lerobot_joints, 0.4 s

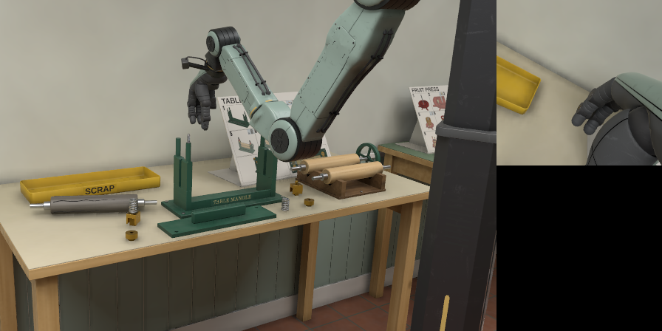R joints 22 26 106 -12 -96 15, 638 -257 234, 0 0 -100, 74 -67 0, 63, tips 19 15 149, 31 97 150, 8 98 150, -13 48 80. Torso joints 662. Base. Camera -210 1130 558, 43 -86 -27, -89 -46 5
{"j1.pos": 22.5, "j2.pos": 25.7, "j3.pos": 105.7, "j4.pos": -11.9, "j5.pos": -96.1, "j6.pos": 14.9, "grip.pos": 55, "thumb_x.pos": 19.3, "thumb_y.pos": 15.2, "thumb_z.pos": 148.7, "index_x.pos": 30.9, "index_y.pos": 97.2, "index_z.pos": 150.1, "middle_x.pos": 7.9, "middle_y.pos": 97.5, "middle_z.pos": 150.2, "ring_x.pos": -13.4, "ring_y.pos": 48.4, "ring_z.pos": 79.7, "t1.pos": 661.5, "forward.pos": 0.0, "left.pos": 0.0, "turn_left.pos": 0.0}

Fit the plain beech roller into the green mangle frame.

{"j1.pos": 35.2, "j2.pos": 23.8, "j3.pos": 109.5, "j4.pos": -2.7, "j5.pos": -96.4, "j6.pos": 3.6, "grip.pos": 55, "thumb_x.pos": 19.1, "thumb_y.pos": 15.5, "thumb_z.pos": 148.7, "index_x.pos": 30.9, "index_y.pos": 96.5, "index_z.pos": 150.1, "middle_x.pos": 7.9, "middle_y.pos": 97.7, "middle_z.pos": 150.2, "ring_x.pos": -13.4, "ring_y.pos": 49.1, "ring_z.pos": 79.8, "t1.pos": 661.5, "forward.pos": 0.1, "left.pos": 0.0, "turn_left.pos": 0.0}
